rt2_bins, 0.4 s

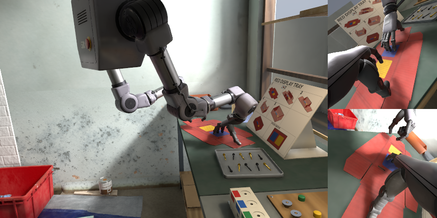R 504 -91 -6, -3 -2 -100, 12 99 -2, 96, tips 18 -38 106, 29 133 104, 5 137 101, -19 133 101, -45 125 82. L 492 123 45, 1 -15 -99, -64 76 -12, 35, tips 15 -11 115, 24 -79 112, 5 -44 75, -11 -40 66, -27 -37 60. Base. Camera -311 -893 450, 49 84 -25, 85 -52 -5

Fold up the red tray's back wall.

0 128 128 127 128 128 128 0 127 129 128 128 128 128 128 126 130 128 128 128 128 128 128 83 119 114 124 144 129 175 128 126 130 128 131 128 128 129 127 128 128 127 128 128 127 128 128 128
